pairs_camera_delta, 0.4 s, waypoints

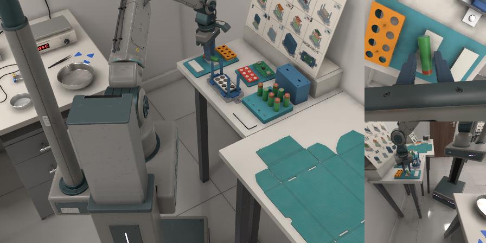R 112 -265 1766, 14 73 67, -51 63 -58, 28. Base. Camera 1899, -6 -71 -70

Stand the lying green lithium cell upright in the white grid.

position x=-14 y=-4 z=+8 rotation rx=-13.6 ry=+16.0 rz=-15.0 | base forward=+0 left=+0 turn_left=+0.0
